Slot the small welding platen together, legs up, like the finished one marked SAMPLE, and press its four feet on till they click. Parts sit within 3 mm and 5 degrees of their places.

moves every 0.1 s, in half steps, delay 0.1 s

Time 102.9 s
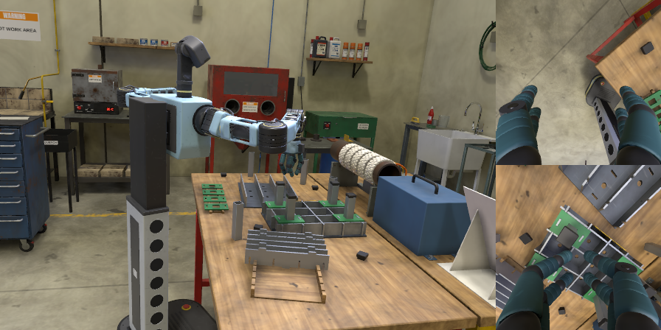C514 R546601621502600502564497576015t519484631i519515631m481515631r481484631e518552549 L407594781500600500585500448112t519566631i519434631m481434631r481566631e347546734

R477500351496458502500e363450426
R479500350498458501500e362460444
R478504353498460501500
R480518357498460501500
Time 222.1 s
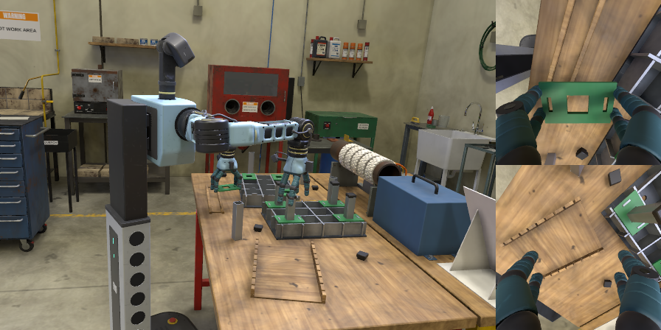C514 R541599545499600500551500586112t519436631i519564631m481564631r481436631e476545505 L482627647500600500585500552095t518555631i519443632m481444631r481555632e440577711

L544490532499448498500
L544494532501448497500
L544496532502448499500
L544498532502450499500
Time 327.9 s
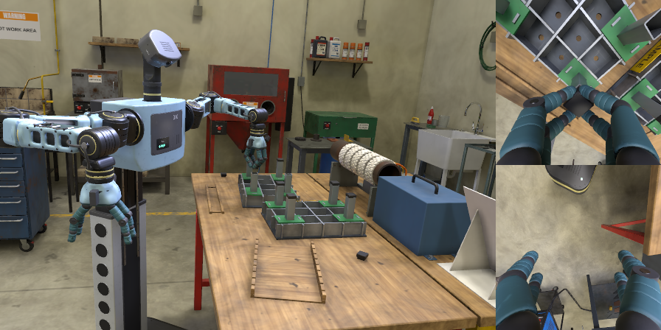C514 R419599456500600500600500504112t519436631i519564631m481564631r481436631e350546488 L511607667501600500577499436002t521508629i519490630m481491630r481511630e452545715

Li502536473m502534475r502464473
Li502536473m502534475r502464473
Li502536473m502534475r502464473
L499500498i502536473m502534475r502464473
Li502536473m502534475r502464473
Lt496480489i502536473m502534475r502464473
Li502536473m502534475r502464473
Li502536473m502534475r502464473
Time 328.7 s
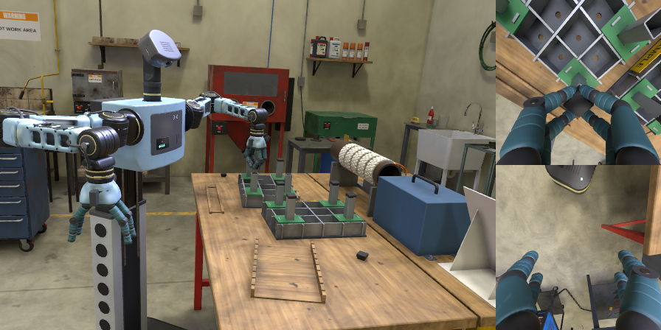C514 R419599456500600500600500504112t519436631i519564631m481564631r481436631e350546488 L512607667501600500577500436002t520508629i519490630m481490630r481511630e452545715

Lt497479488i502536472m502534475r502464473
Li502536472m502534475r502464472
Li502536472m502534475r502464472
Li502536472m502534475r502464472
Li502536472m502534475r502464472
Li502536472m502534475r502464472
Li502536472m502534475r502464472
Li502536472m503534475r502463472
Li502536472m503534475r502463472
Li502536472m503534475r503463472
Li503536472m503534475r503463472
L499508498500502500500i503536472m503534475r503463472
L501516497499506498500i503536472m503534475r503463472
L501522497t496480489i503536472m503534475r503463472
L499522498i503536472m503534475r503463472
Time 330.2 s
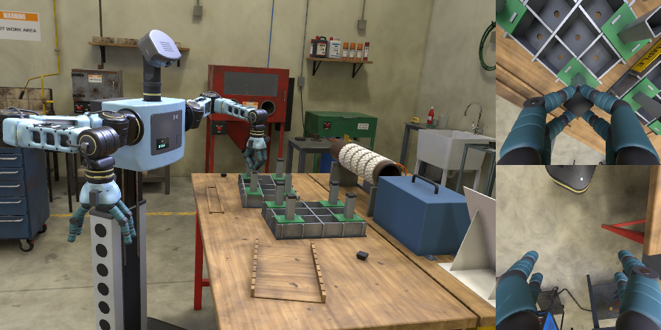C514 R419599456500600500600500504112t519436631i519564631m481564631r481436631e350546488 L512608666501600500576499435003t520508629i519490630m481490630r481511630e453545715

L497520499i503536472m503534475r503463472
L498518501i503536472m503534475r503463472
L498516501i503536472m503534475r503463472
L500516500i503536472m503534475r503463472
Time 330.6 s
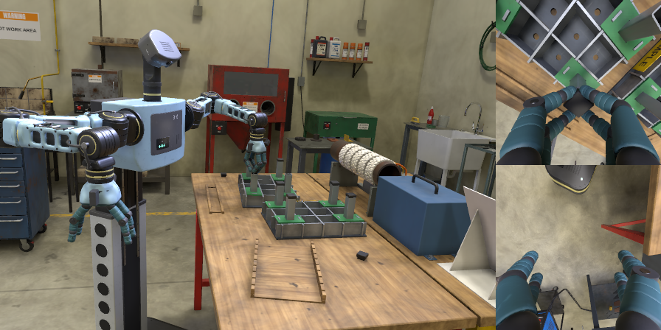C514 R419599456500600500600500504112t519436631i519564631m481564631r481436631e350546488 L512612666501600500575499434003t520509629i519490630m481490630r481511630e453545715

L500514500i503536472m503534475r503463472
L500514500i503536472m503534475r503463472
Li503536472m503534475r503463472
Li503536472m503534475r503463472
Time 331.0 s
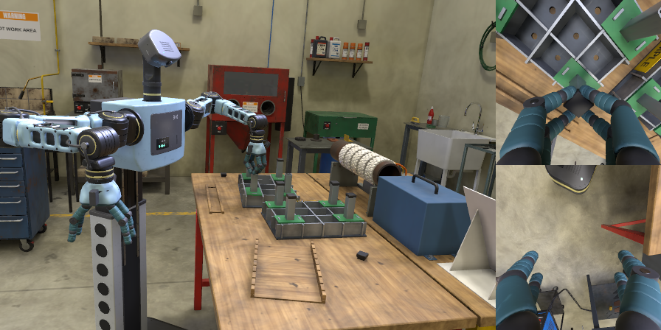C514 R419599456500600500600500504112t519436631i519564631m481564631r481436631e350546488 L512613666501600500575499434003t520509629i519490630m481490630r481511630e453545715

Li503536472m503534475r503463472
Li503536472m503534475r503463472
Li503536472m503534475r503463472
Li503536472m503534475r503463472
L499510503i503536472m503534475r503463472
L499516503i503536472m503534475r503463472
L499522503i503536472m503534475r503463472
L501526502i503536472m504534475r503463472
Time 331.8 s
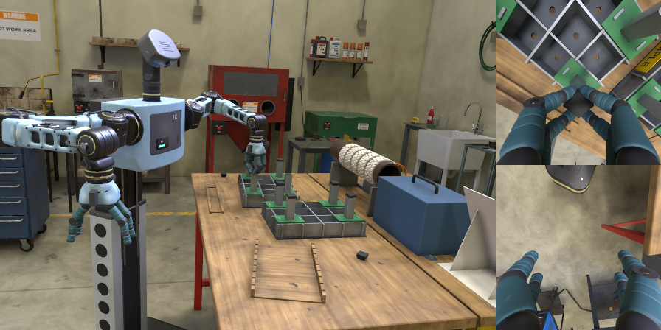C514 R418599456500600500600500504112t519436631i519564631m481564631r481436631e350546488 L512614666502600500575498434003t520509629i519490630m481490629r481511630e453545715

L501526502t499477486i500535474r500464474
hold
L501522502
L501514502
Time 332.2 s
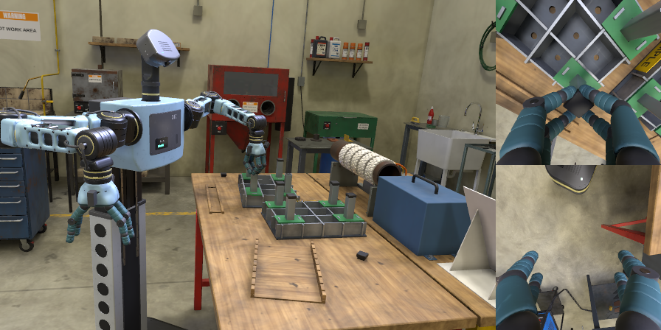C514 R418599456500600500600500504112t519436631i519564631m481564631r481436631e350546488 L511614666502600500575498434002t521508629i519490629m481491629r481511630e454545715

L501508502
L501504502
L501504502
L501504502
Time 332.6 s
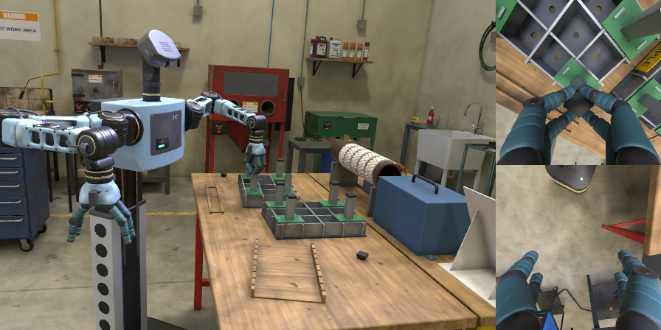C514 R419599456500600500600500504112t519436631i519564631m481564631r481436631e350546488 L511614666501600500575499434002t521508629i519490630m481491629r481511630e453545715

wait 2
L501502502t499488494i500520489m500519490r500480489
L501500502t500499500i500500499m500499500r500499500
Lt500502500i500498500m500498500r500502500
L501498502t500504500i500497500m500496500r500504500
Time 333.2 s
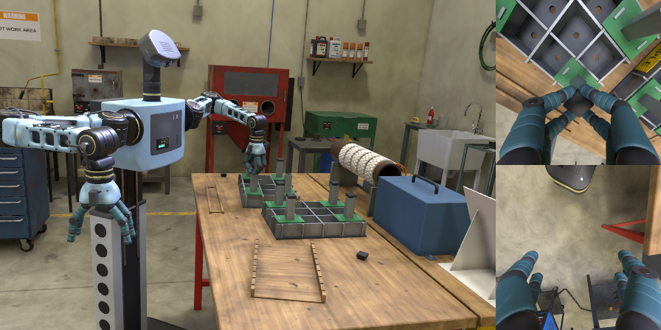C514 R419599456500600500600500504112t519436631i519564631m481564631r481436631e350546488 L512614666501600499575499434005t522509629i519488630m481489629r481512630e453545715

L499484503t499509500i500494500m500493500r500507500
L498466505t499505501i500498500m500497501r500503500
L491440518t498508501i500493500m500492501r500507500
L483426539t498506502i500495501m500494501r500505501
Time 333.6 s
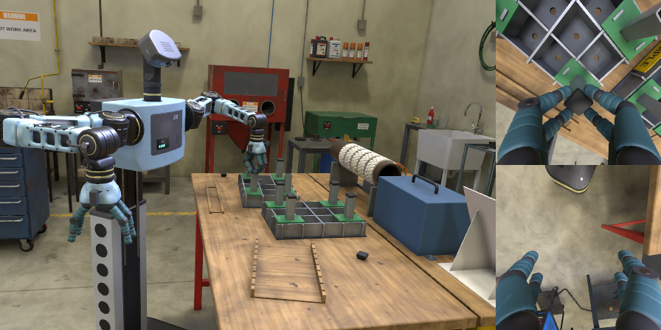C514 R419599456500600500600500504112t519436631i519564631m481564631r481436631e350546488 L512611666501600499575499434017t521516630i519483630m481484630r481517630e452545715

L471440574500498500500e422484504
L458464607e398484500
L449492629501496502500t499501500e386484495
L444506638t500501500i500498500m500499500r500501500e387484487
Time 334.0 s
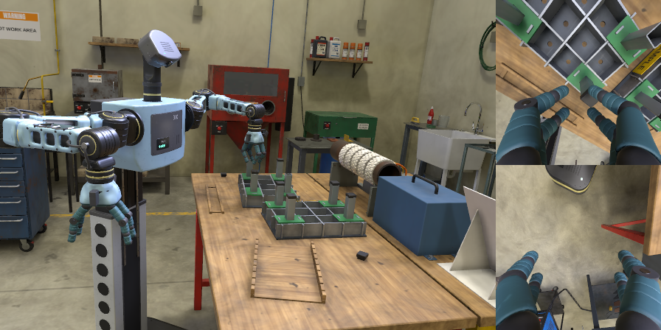C514 R419599456500600500600500504112t519436631i519564631m481564631r481436631e350546488 L508602676502600500575498434026t519521631i519479631m481479631r481522631e442542715

L445514640501496502500t500501500e397486483
L445516640t500501500m500499500r500501500e413490480
L445516640e428492479
L445518640501498502500t500501500m500499500r500501500e438498481
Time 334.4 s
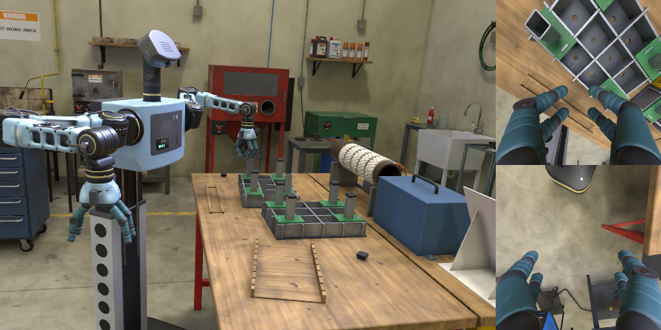C514 R419599456500600500600500504112t519436631i519564631m481564631r481436631e350546488 L500603698501600499577498436029t519522631i519477631m481478631r481522631e425540713

L445522640e455500484
L447528639503496501500t500501500i500499500m500499500r500501500e465504488
L448542636503496501500e477512493
L450552631m500499500r500501500
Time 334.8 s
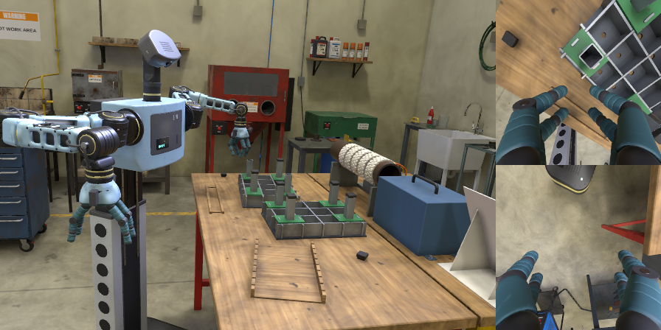C514 R419599456500600500600500504112t519436631i519564631m481564631r481436631e350546488 L491607720501600498577498436030t519523631i519477631m481477631r481523631e416540711

L450564628503498501500
L451568625503498501500t500501500i500499500m500499500r500501500
L451570625503498501500
L453570624503498501500e529538515
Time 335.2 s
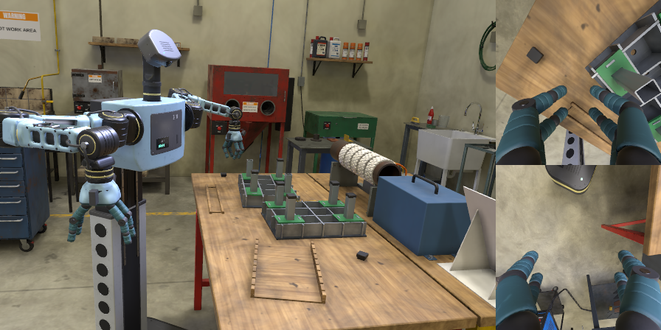C514 R419599456500600500600500504112t519436631i519564631m481564631r481436631e350546488 L483616741500600498578499438032t519524631i519476631m481476631r481524631e415543711

L453570620e534544515
L458568611504498500500
L465566590504498500500
L477562567m500499500r500501500
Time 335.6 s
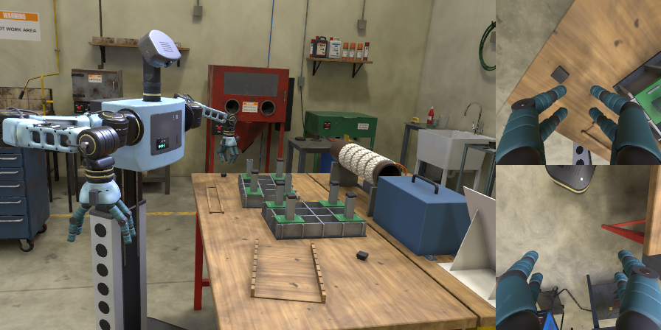C514 R419599456500600500600500504112t519436631i519564631m481564631r481436631e350546488 L475627760500600498579499439033t519525631i519475631m481476631r481524631e420550713

L486554540
L495544522
L498528510
hold
